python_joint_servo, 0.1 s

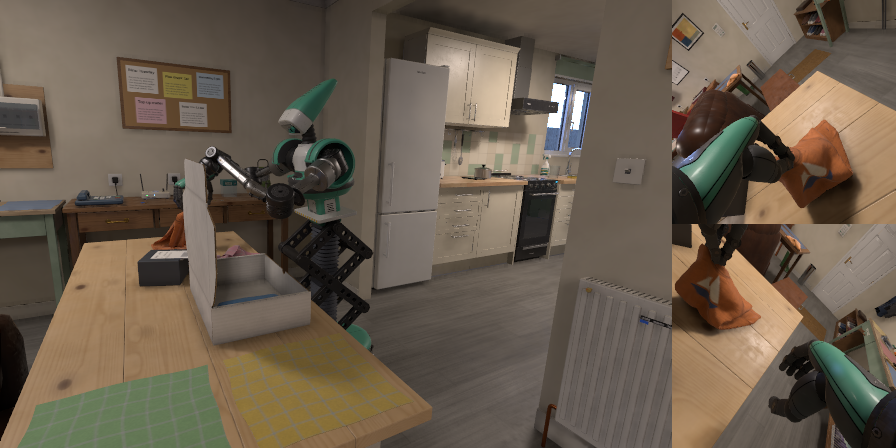R joints 50 58 -36 127 52 -84 41, 484 -193 940, -1 0 -100, 98 17 -1, 42, tips 15 18 124, 21 75 125, 4 75 125, -13 75 122, -28 77 109. L joints 69 24 -53 102 33 -93 50, 576 44 961, 5 -1 -100, -100 7 -5, 0, tips 15 -41 124, 21 -47 124, 9 -52 127, -13 -47 122, -27 -49 109. Torso joints 219. Base. Camera 721 1510 1205, -46 -86 -21, -88 46 3
right.servo_j([0.876, 1.019, -0.630, 2.218, 0.900, -1.466, 0.719])
right.gripper.move(0.042)
right.move_thumb(0.015, 0.018, 0.124)
right.move_index(0.021, 0.075, 0.125)
right.move_middle(0.004, 0.075, 0.125)
right.move_ring(-0.013, 0.075, 0.122)
right.move_little(-0.028, 0.077, 0.109)
left.servo_j([1.209, 0.424, -0.919, 1.779, 0.570, -1.621, 0.873])
left.gripper.move(0.000)
left.move_thumb(0.015, -0.041, 0.124)
left.move_index(0.021, -0.047, 0.124)
left.move_middle(0.009, -0.052, 0.127)
left.move_ring(-0.013, -0.047, 0.122)
left.move_little(-0.027, -0.049, 0.109)
torso.move(0.219)
base.move(0.000, 0.000, 0.000)

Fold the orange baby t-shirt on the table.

right.servo_j([0.876, 1.019, -0.630, 2.217, 0.899, -1.466, 0.719])
right.move_thumb(0.015, 0.019, 0.124)
right.move_index(0.021, 0.076, 0.125)
right.move_ring(-0.013, 0.076, 0.122)
left.servo_j([1.204, 0.431, -0.915, 1.807, 0.575, -1.642, 0.881])
left.move_thumb(0.020, -0.078, 0.103)
left.move_index(0.019, -0.029, 0.114)
left.move_middle(0.005, -0.038, 0.119)
left.move_ring(-0.013, -0.047, 0.121)
